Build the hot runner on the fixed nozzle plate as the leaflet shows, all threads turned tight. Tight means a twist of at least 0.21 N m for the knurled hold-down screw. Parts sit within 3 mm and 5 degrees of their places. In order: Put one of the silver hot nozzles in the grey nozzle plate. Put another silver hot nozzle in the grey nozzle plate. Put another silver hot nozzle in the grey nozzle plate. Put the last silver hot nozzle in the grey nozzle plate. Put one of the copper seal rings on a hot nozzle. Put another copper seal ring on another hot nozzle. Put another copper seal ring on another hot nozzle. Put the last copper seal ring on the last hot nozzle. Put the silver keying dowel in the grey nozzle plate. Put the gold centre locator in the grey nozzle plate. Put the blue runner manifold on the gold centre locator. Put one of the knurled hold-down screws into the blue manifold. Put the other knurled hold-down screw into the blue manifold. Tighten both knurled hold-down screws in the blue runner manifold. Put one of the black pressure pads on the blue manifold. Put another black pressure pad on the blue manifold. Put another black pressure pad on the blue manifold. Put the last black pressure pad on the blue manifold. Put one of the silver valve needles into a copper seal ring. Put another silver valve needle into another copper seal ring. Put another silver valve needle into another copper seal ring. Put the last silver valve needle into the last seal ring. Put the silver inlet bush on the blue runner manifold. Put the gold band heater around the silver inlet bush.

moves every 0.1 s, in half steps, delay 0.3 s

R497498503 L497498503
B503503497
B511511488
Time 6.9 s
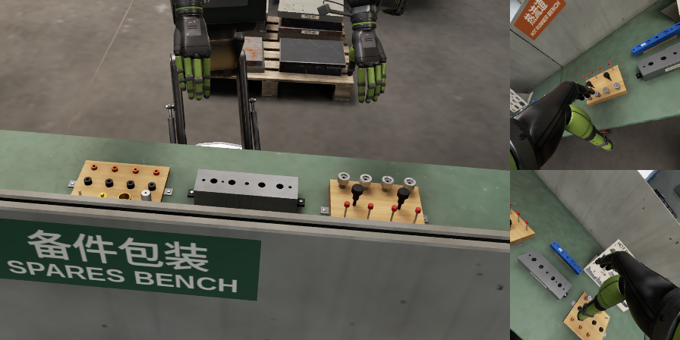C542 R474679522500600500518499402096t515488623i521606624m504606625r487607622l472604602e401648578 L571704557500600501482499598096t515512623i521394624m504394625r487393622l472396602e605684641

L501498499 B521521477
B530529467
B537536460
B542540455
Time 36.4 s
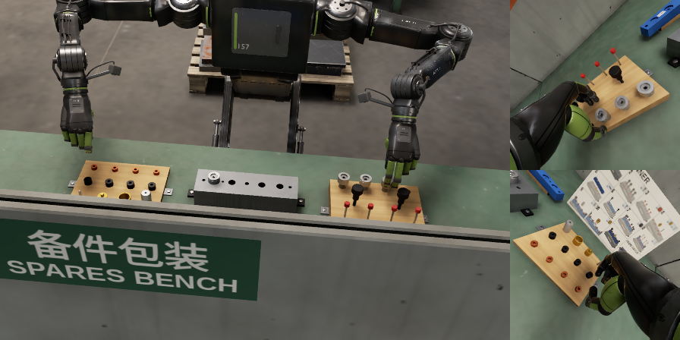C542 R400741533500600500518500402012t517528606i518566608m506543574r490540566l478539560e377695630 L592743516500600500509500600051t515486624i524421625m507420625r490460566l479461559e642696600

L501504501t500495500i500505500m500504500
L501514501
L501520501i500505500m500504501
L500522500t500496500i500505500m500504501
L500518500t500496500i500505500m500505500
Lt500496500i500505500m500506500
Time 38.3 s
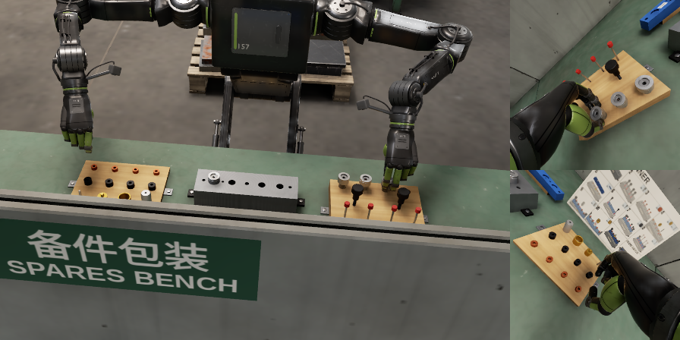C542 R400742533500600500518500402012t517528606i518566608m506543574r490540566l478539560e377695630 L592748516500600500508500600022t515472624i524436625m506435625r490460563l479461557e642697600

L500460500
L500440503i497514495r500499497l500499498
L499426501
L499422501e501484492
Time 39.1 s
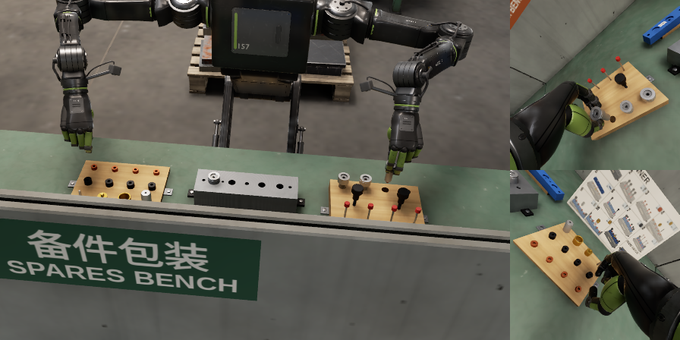C542 R400741533500600500518500402012t517528606i518566608m506543574r490540566l478539560e377694630 L592732516500600500508500600022t514473624i524437625m507435625r491459557l479460552e642694599

L395492496501500501500
L391498498503500500500e450496413
L392498499
L392496499
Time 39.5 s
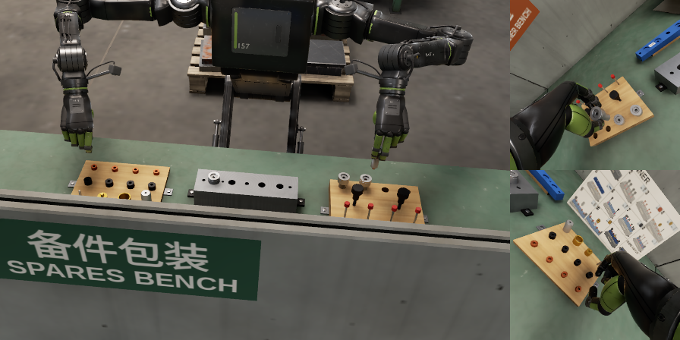C542 R400741533500600500518500402012t517528606i518566608m506543574r490540566l478539560e377694630 L578723515500600500508500600022t515473624i524437625m507435625r490458557l478459551e637693587

L395498499
L395498499
L395498499e416488435
L395496499501500501500
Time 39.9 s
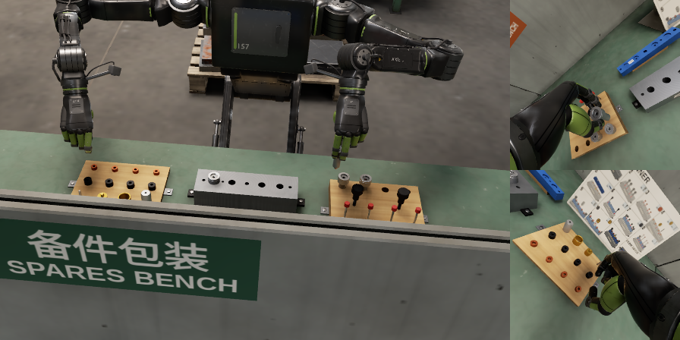C542 R400742533500600500518500402012t517528606i518566608m506543574r490540566l478539560e377694630 L554723514500600501508499600022t515473624i524437625m507435625r490458556l478459551e624693569

L395496499
L395498499
L395498499500500500500
L395496499
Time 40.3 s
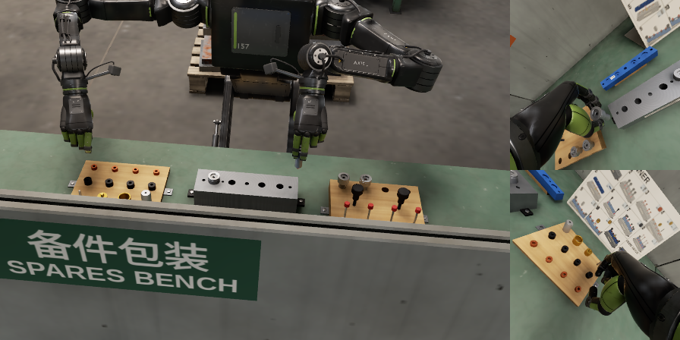C542 R400742533500600500518500402012t517528606i518566608m506543574r490540566l478539560e377694630 L531723513500600502508498600022t515473624i524437625m507435625r490458556l478459551e606691554

L402502501e404490478
L412512500e416494486
Re500502500 L438526499500502500500
L472542501
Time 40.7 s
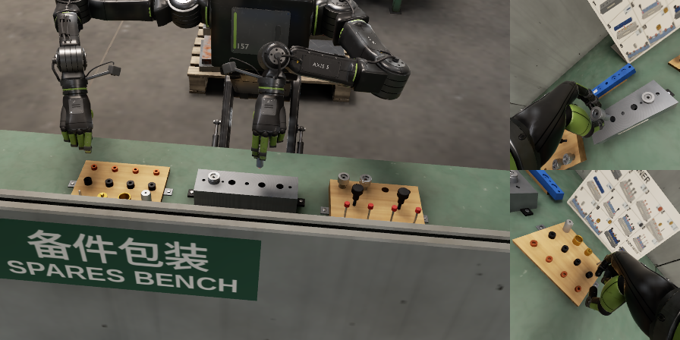C542 R400742533500600500518500402012t517528606i518566608m506543574r490540566l478539560e377694630 L510723513500600503508497600022t515473624i524437625m507435625r490458556l478459551e584690545

L497544503
L504526502
L504514502
hold
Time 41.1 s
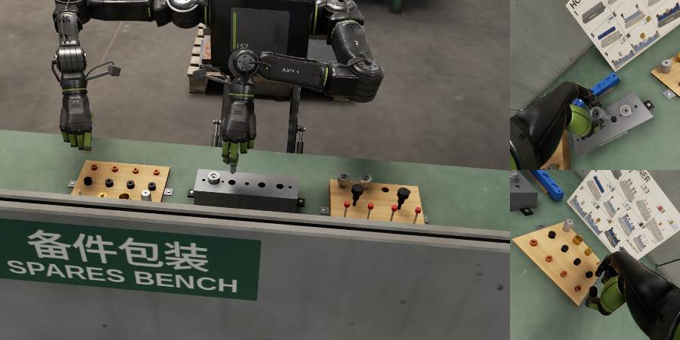C542 R400742533500600500518500402012t517528606i518566608m506543574r490540566l478539560e377694630 L492729512501600504508496600022t515473624i524437625m507435625r490458556l478459551e571692543

hold
hold
hold
hold
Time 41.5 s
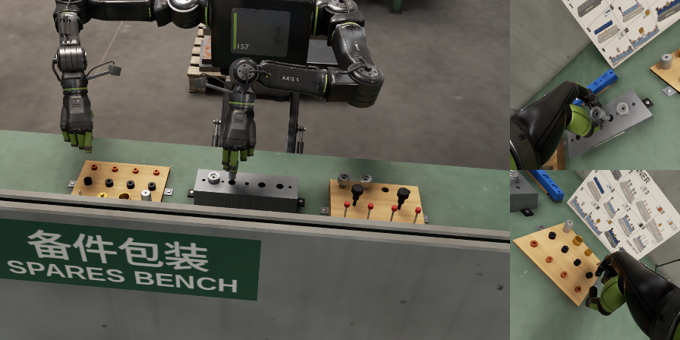C542 R400742533500600500518500402012t517528606i518566608m506543574r490540566l478539560e377694630 L493734513501600503508497600022t515473624i524437625m507435625r490458556l478459551e571695543

hold
L504496502
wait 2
L503496503
hold
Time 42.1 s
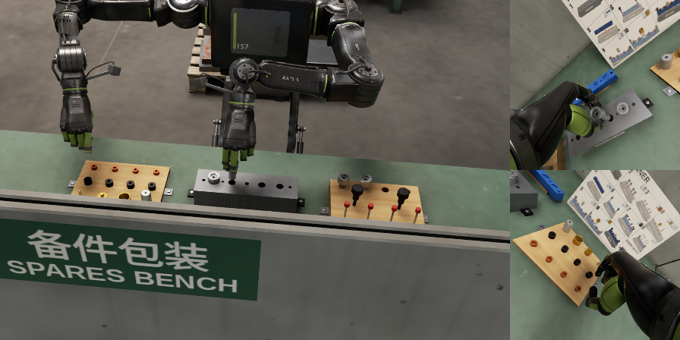C542 R400742533500600500518500402012t517528606i518566608m506543574r490540566l478539560e377694630 L493733513501600503508497600022t515473624i524437625m507435625r490458556l478459551e571695543

Lt504472489r500499499l501502502
hold
Ll501502502
Lt504472490l501502502
hold
Ll501501502
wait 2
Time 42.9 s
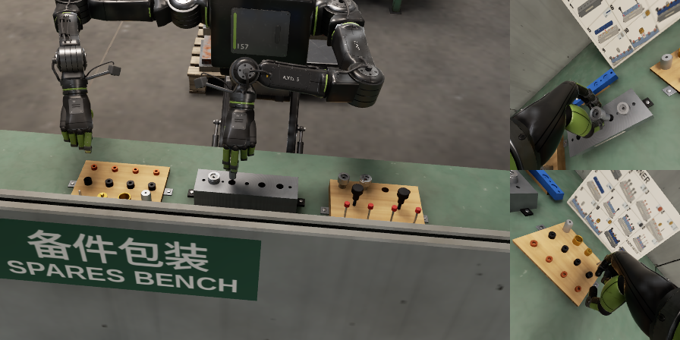C542 R400742533500600500518500402012t517528606i518566608m506543574r490540566l478539560e377694630 L493733513501600503508497600022t515473624i524437625m507435625r490457556l479461553e571695543

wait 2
L501504499503498500500
L500510497508498501500
L500512494513500499500
L500512494516502500500e492500499
